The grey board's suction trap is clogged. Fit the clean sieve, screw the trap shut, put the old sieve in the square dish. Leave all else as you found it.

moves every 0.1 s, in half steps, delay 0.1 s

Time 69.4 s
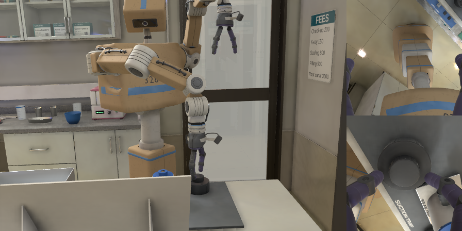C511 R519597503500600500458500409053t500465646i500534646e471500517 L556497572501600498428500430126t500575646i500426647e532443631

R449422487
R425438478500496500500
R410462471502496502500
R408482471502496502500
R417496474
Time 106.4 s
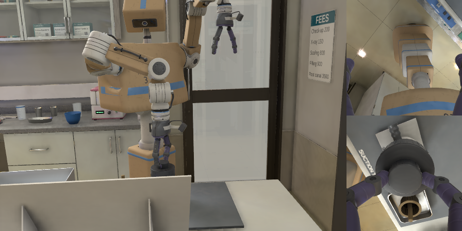C511 R489586493500600500447500415036t500474646i500527646e441492503 L556497572501600498428500430126t500575646i500426647e532443631

R498500504500610500500
R498500504500610500500
R498500504502612502500e506514500
R498500504502608502500e508502502
R498500504500610500500
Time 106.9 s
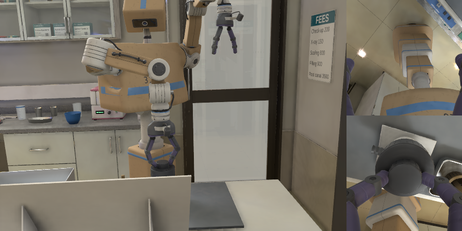C511 R489586493500600501400500506036t500474646i500527646e441495502 L556497572501600498428500430126t500575646i500426647e532443631

R498500504498608500500e502504500
R498500504500608500500e506500502
R498500506500608502500
R498500506500610502500e508504502
R498500506500610500500
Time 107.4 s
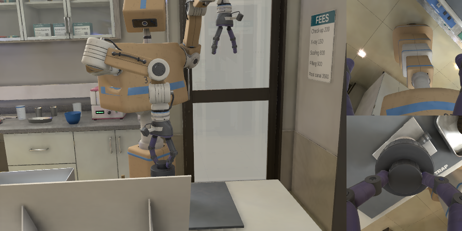C511 R489586493500600500440500580036t500474646i500526646e441496502 L556497572501600498428500430126t500575646i500426647e532443631

R498500506500610500500e504496502
R498500506500610500500
R500500506500608502500e508500502
R500500506500608502500
R500500506500610500500e508506502
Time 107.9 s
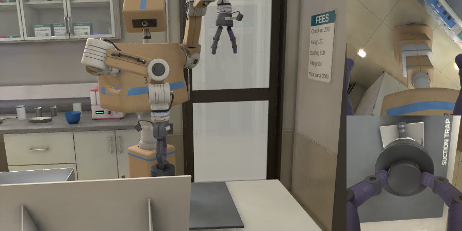C511 R489586493500600500533500594036t500474646i500526646e440496502 L556496572501600498428500430126t500575646i500426647e532443631

R500500506500610500500e506498502
R500500506500608500500
R500500506500610500500e506502502
R500500506500608500500
R500500506500610500500e506500502
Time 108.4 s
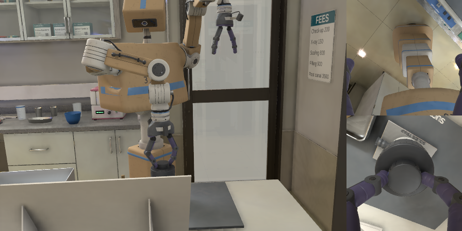C511 R489587493500600500597500526036t500474646i500526646e440496502 L556497572501600498428500430126t500575646i500426647e532443631

R500500504500610500500
R500500504500610500500e508506502
R500500504500608500500e506498502
R500500504500610500500
R500500504500604500500
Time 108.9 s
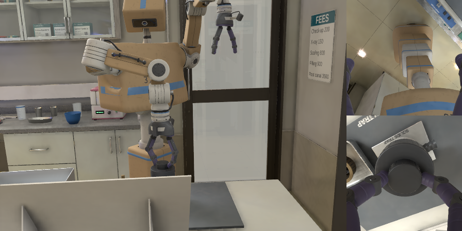C511 R489587493500600500576500435036t500474646i500526646e440496502 L556497572501600498428500430126t500575646i500426647e532443631

R500500504500566500500
hold
hold
hold
R500498504500502500500t500512496i500481494
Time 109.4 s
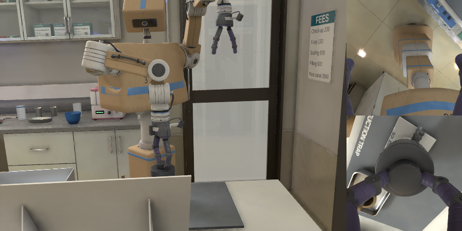C511 R489587493500600500545500411036t500474646i500527646e440498502 L556497572501600498428500430126t500575646i500426647e532443631

R500496504500506500500t500499500i500499500
R500496504500508500500t500498500i500502500
R500494504500502500500t500496500i500504500
R500494504500474500500t500492500i500508500
R498492504500442500500t500492500i500508500
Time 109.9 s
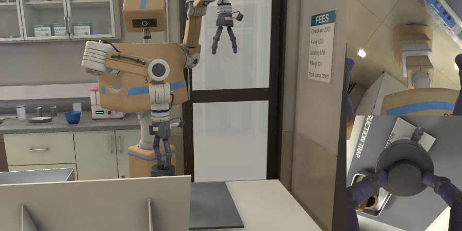C511 R489586493500600500548500412046t500468646i500531647e440497502 L556497572501600498428500430126t500575646i500426647e532443631

R498492504500414500500t500495500i500505500e508484504
R500492504500398500500t500499500i500501500e510476505
R500492502500388500500
R500492504500384500500
R500494504500386500500
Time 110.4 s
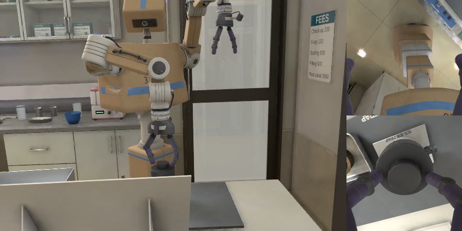C511 R489585493500600500598500482055t500464646i500536647e441493503 L556497572501600498428500430126t500575646i500426647e532443631

R500496504500386500500e510482505
R498498502500384500500
R500496502500384498500e504494502
R500496504500386500500e502504500
R498496504500386500500
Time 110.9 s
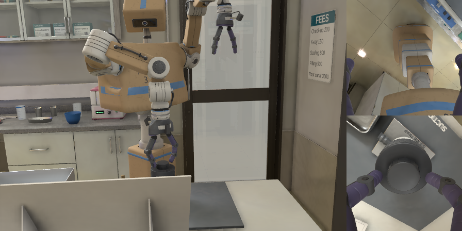C511 R489585493500600500559500581055t500464646i500535647e441490503 L556497572501600498428500430126t500575646i500426647e532443631

R500498504500384500500e504506500
R500496504500388498500
R500496504500386500500e504504500
R500496504498386500500
R500498504500386500500e508504502
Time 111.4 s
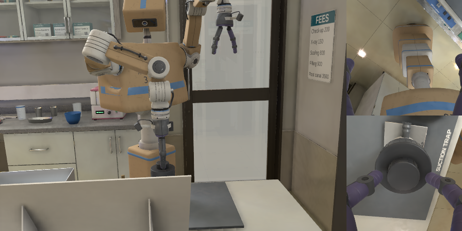C511 R489585493500600500472500596055t500464646i500535647e442490503 L556496572501600498428500430126t500575646i500426647e532443631

R498498504500386500500
R498496502500386498500e504498502
R500496502500384498500e502502500
R498496502500388500500
R498496504498388500500e504504500
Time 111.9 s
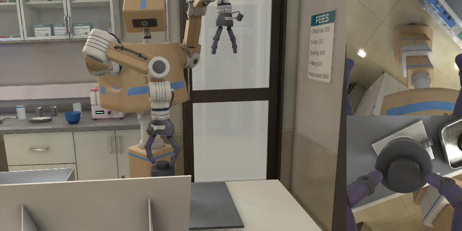C511 R489585493500600501404500527055t500464646i500535647e442490504 L556496572501600498428500430126t500575646i500426647e532443631

R500496504500384498500
R500498504500386500500e502504500
R500496502500386500500
R498496502500386500500e504506500
R500496504500386498500
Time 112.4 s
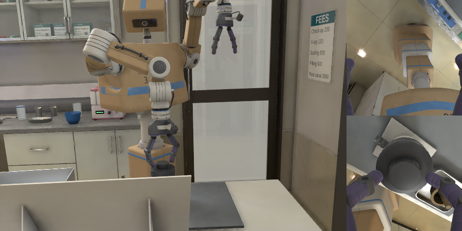C511 R489585493500600500427500432055t500464646i500535647e442489504 L556497572501600498428500430126t500575646i500426647e532443631

R498498504500394498500
R500496504500430500500
hold
R500498504500496500500
hold
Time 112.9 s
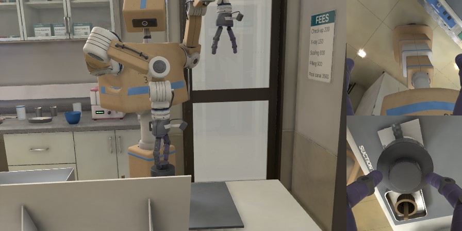C511 R489585493500600500469500405055t500464646i500535647e442488504 L556497572501600498428500430126t500575646i500426647e532443631

Rt500506500i500494500
R498502502t500512500i500488500
R498508500500502500500t500512500i500488500
R498506500500504500500t500502499i500496499
R500502502498508500500t500509497i500485495
R500500502498526500500t500519493i500473489
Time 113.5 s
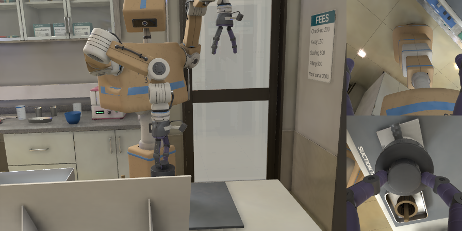C511 R489586493500600500467500405040t500471646i500528647e442489504 L556496572501600498428500430126t500575646i500426647e532443631

R500498502500548500500t500524492i500468487
R500498502500578500500
R500500504500600500500t500524491i500467487
R500500502498612502500
R500500502500616502500
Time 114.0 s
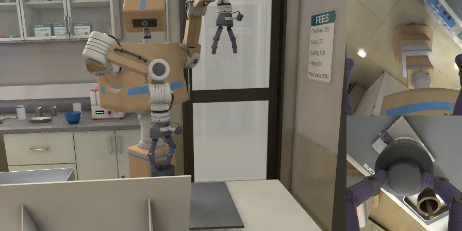C511 R489587493500600500414500449037t500473645i500526646e441493503 L556497572501600498428500430126t500575646i500426647e532443631

R498500502500614500500
R498500502498614500500
R498500502498612502500e504508500
R498500502500614502500e506498502
R498500502500616500500
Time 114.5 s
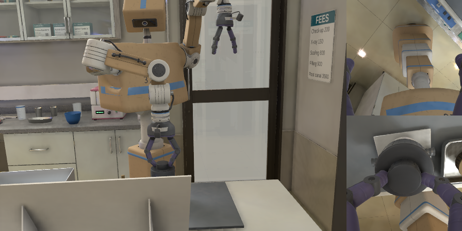C511 R489587493500600500412500547037t500473645i500527646e441496502 L556497572501600498428500430126t500575646i500426647e532443631

R498500502500612500500e506502502
R498500502500616502500
R498500502500614502500e508502502
R498500504500612502500
R498500504498612500500e506500502
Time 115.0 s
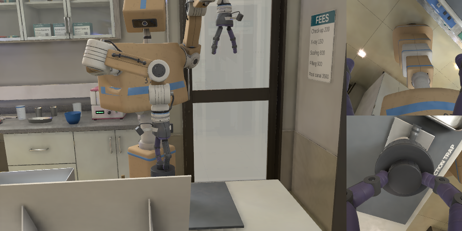C511 R489587492500600500492500600037t500474645i500527646e440497502 L556497572501600498428500430126t500575646i500426647e532443631

R498500504498614500500
R498500504500614500500e506500502
R500500502500614500500e506498502
R500500502500614502500
R500500504500614502500e508502502
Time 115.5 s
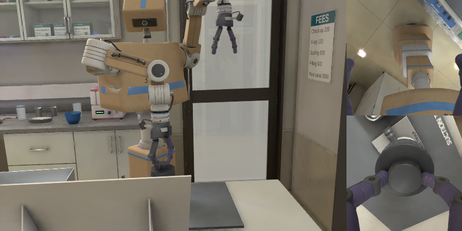C511 R489587493500600500580500560037t500474645i500527646e440497502 L556497572501600498428500430126t500575646i500426647e532443631

R500500502500614500500
R500500502500614500500e506500502
R500500502500614500500
R500500502498614500500e506498502
R500500502498614500500
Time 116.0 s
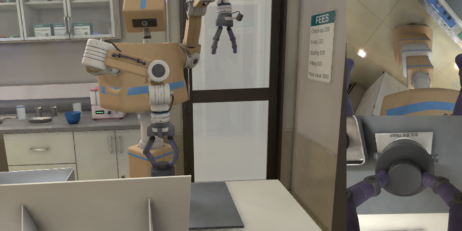C511 R489587493500600500593500464037t500473645i500527646e440497502 L556497572501600498428500430126t500575646i500426647e532443631

R500500502500614502500
R500500502500608500500e506514502
R500500502500568500500 Le502502498
R498500502500528500500
hold
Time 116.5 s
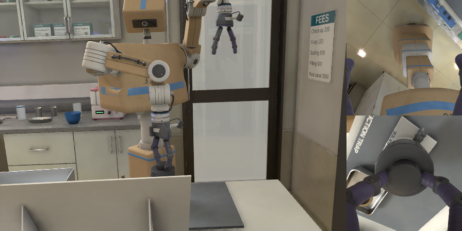C511 R489587493500600500547500412037t500473645i500527646e440498502 L556496572501600498428500430126t500575646i500426647e532443631

hold
R500498502500502500500t500517495i500474491
R500496502500504500500t500506499i500491498
R500496502500506500500t500499500i500501500e506494502
R498494502500502500500t500497500i500503500e508488504
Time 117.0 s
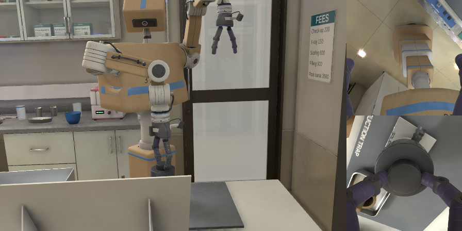C511 R489587493500600500544500410038t500472645i500527646e440498502 L556497572501600498428500430126t500575646i500426647e532443631

R500494504500476500500t500496499i500505500
R500492504500442500500t500494500i500508500
R500490504500412500500i500506500
R498492504500396500500
R500492504500390498500
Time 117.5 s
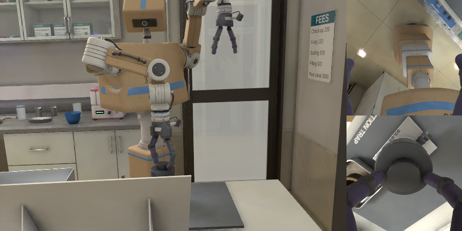C511 R489586492500600500578500438053t500465645i500535646e441494502 L556497572501600498428500430126t500575646i500426647e532443631

R500494504500386498500
R498494504500386500500
R500496504500388500500i500500501e514480507
R500496504500386500500
R500496504500386500500e506500502
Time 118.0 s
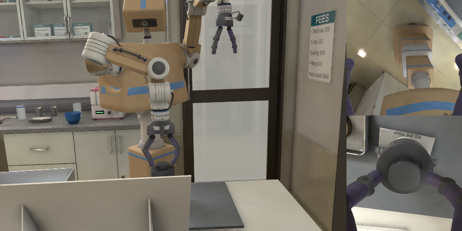C511 R489586492500600500595500532054t500464645i500535646e442490504 L556496572501600498428500430126t500575646i500426647e532443631

R498496502500386500500
R498498502500384498500e500510498
R500496504500386498500
R500498504498386500500e504504500
R500496504498386500500
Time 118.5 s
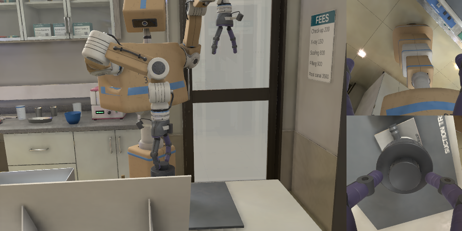C511 R489586492500600501522499598054t500464645i500535647e442490503 L556496572501600498428500430126t500575646i500426647e532443631

R500498504500388500500e502504500
R500496504500388500500
R498498504500386500500e502504500
R500496504500386500500
R498496502500388500500e504506500
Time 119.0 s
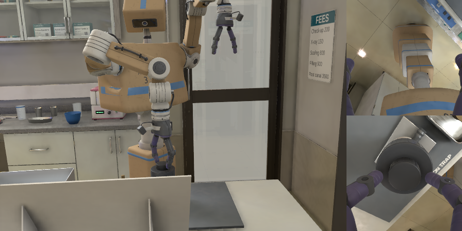C511 R489586493500600500423500564054t500464645i500535647e442490503 L556497572501600498428500430126t500575646i500426647e532443631

R500496502500384498500
R498498504500388498500e502504500
R500496504500386500500
R500496504500388500500e504506500
R500496502500386500500
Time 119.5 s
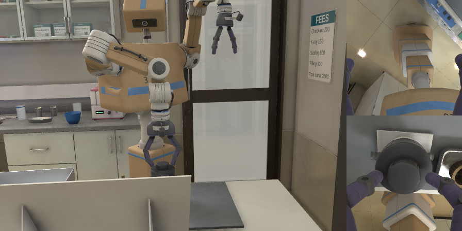C511 R489586493500600500403500478054t500464645i500535647e442490504 L556497572501600498428500430126t500575646i500426647e532443631

R498498502500384500500e504506500
R500496504500388498500
R500496504500394498500t500500501
R500496504500432500500
R500496504500472500500
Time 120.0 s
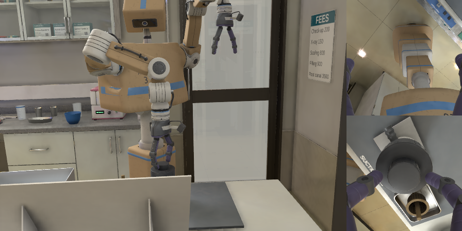C511 R489586493500600500466500406054t500464646i500535647e443489504 L556497572501600498428500430126t500575646i500426647e532443631

hold
R498498502
Rt500506500i500494500
R498504502t500512500i500488500
R498508504500502500500t500513500i500487500
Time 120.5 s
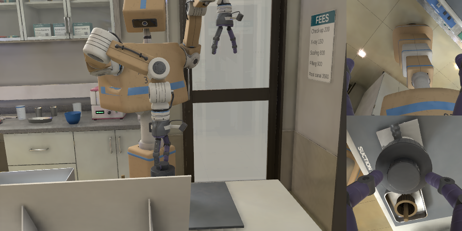C511 R489586492500600500468500405048t500468646i500533647e442489504 L556497572501600498428500430126t500575646i500426647e532443631

R500506504498504500500t500503499i500495499
R500500502498508500500t500509496i500486495
R498500502500526500500t500518493i500473489
R498498502500548500500t500524491i500467486
R500498502500580500500i500469487
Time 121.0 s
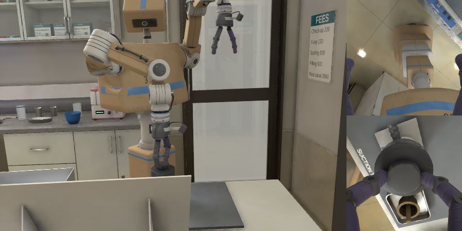C511 R489587492500600500451500413037t500472646i500526646e442491503 L556497572501600498428500430126t500575646i500426647e532443631

R500500502500602500500t500525491i500467486
R500500502498614500500
R500500502498614502500
R500500502500616502500
R498500502500616500500
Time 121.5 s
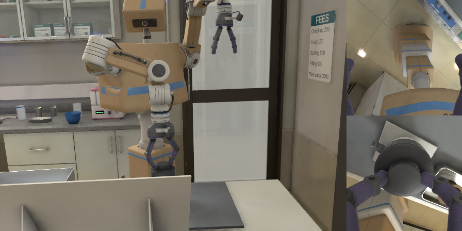C511 R489588493500600500401500490036t500473645i500526646e441496502 L556497572501600498428500430126t500575646i500426647e532443631

R498500502500618500500e502508500
R498500502500616502500
R498500502500614502500e510496503
R498500500498616502500
R498500502498616502500e508504502
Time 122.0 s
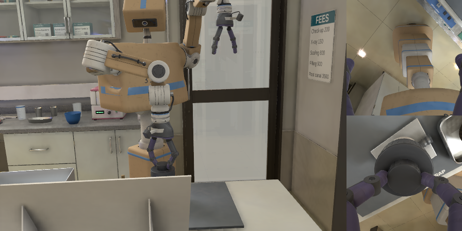C511 R489588493500600500440500580036t500473645i500526646e440497502 L556497572501600498428500430126t500575646i500426647e532444631

R498500502500616502500e504502500
R498502502500618500500
R498502502500616500500e502504500
R498504502500616500500
R498504502500616502500e508500502
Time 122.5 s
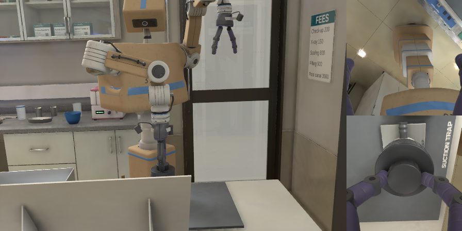C511 R489588493501600500538500593036t500474645i500526646e440497502 L556496572501600498428500430126t500575646i500426647e532443631

R498506502500616502500
R498506502500614502500e508502502
R498506502500614500500
R498506502500612500500e506504502
R498506502500598500500
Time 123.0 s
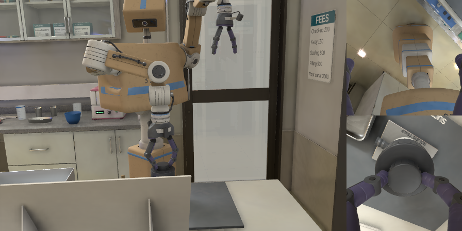C511 R489588493500600500597500526036t500474645i500526646e440498502 L556497572501600498428500430126t500575646i500426647e532443631

R498506502500574500500e506502502
R498506502500556500500
R498506502500544500500
R498506502500536500500
R498506502500530502500e508498502
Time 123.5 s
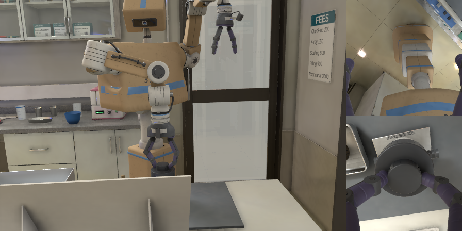C511 R489588493501600500595499468036t500474645i500526646e440498502 L556497572501600498428500430126t500575646i500426647e532443631

R498506502500520502500
R500496504500498500500e502504500
R500496506
hold
hold
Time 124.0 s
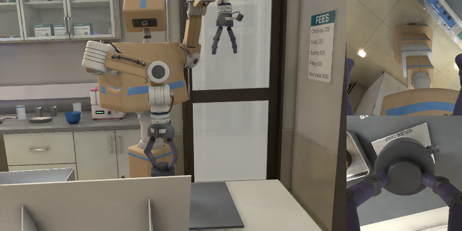C511 R489588492500600500593500465036t500474645i500527646e440498502 L556497572501600498428500430126t500575646i500426647e532443631

hold
R500498506500496500500t500519494i500471489
R500498506500492500500t500507498i500488497
R500498506500490498500t500499500i500501500
R500498506500492498500t500497500i500503500
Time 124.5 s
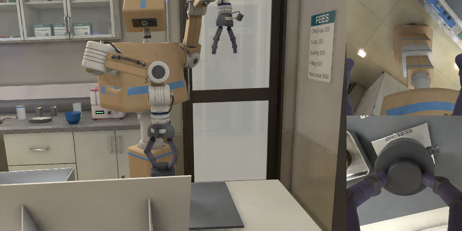C511 R489588492500600500595500468039t500473645i500528646e440498502 L556496572501600498428500430126t500575646i500426647e532443632

R500498504500492500500t500495500i500504500
R500494504500490500500t500484500i500515500
R500480504500488500500t500481501i500519500e506480504
R500462504500486500500e506464506
R500440504500484500500i500507500e500458506
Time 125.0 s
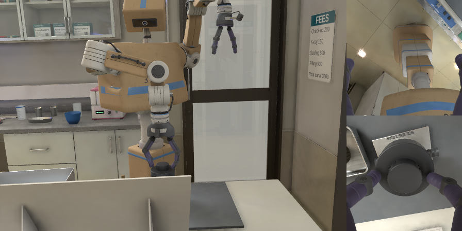C511 R489585492501600500597500476076t500453646i500546647e440494502 L556497572501600499428500430126t500575646i500426647e532443631

R496422508500482500500e492446508
R487412517500482500500e487434513
R477410525500484500500e477430515
R470420534500484500500e469438516
R464434540500484502500e465456512
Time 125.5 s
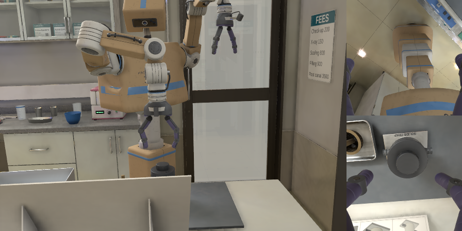C511 R485565496501600500600499491080t500452646i500548647e433478505 L556496572501600498428500430126t500575646i500426647e532443631

R462450542500484502500e467464512
R468464538500484502500e471466514
R474474531502482502500e479474511
R479480525502484502500
R487488517500490502500
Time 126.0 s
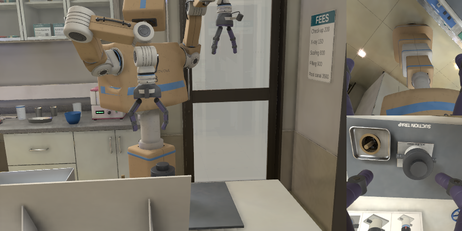C511 R477556504501600500600499506080t500452646i500548647e425471508 L556496572501600498428500430126t500575646i500426647e532443631

hold
hold
hold
hold
hold
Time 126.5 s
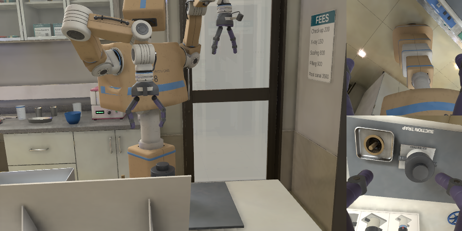C511 R477556505500600500600500508080t500452646i500548647e425470508 L556497572501600498428500430126t500575646i500426647e532443631

hold
hold
hold
hold
hold
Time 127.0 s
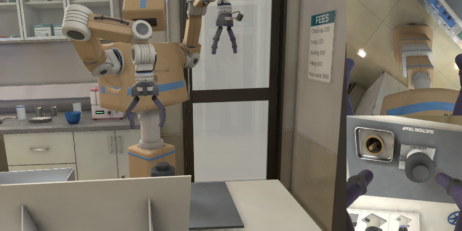C511 R477556505500600500600500508080t500452646i500548647e425470508 L556497572501600498428500430126t500575646i500426647e532443631

hold
hold
hold
hold
hold
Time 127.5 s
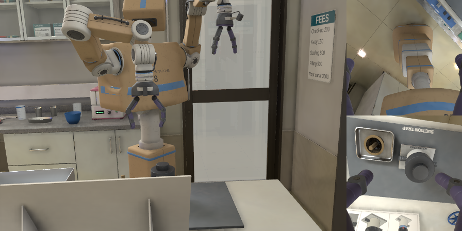C511 R477556505500600500600500508080t500452646i500548647e425470508 L556497572501600498428500430126t500575646i500426647e532443631

done
